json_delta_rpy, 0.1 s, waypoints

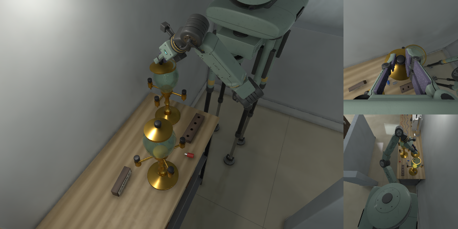R 624 -130 418, -15 -67 -73, -98 20 1, 23. Base. Camera 1170 336 922, -52 -40 -76, -60 80 -1

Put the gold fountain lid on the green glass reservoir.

{"arm": {"position": {"x": -35.8, "y": 4.6, "z": -11.0}, "rotation": {"roll": -3.5, "pitch": 0.2, "yaw": -9.5}, "grip": 0.10}, "base": {"forward": 0.7, "left": 0.2, "turn_left": 0.0}}
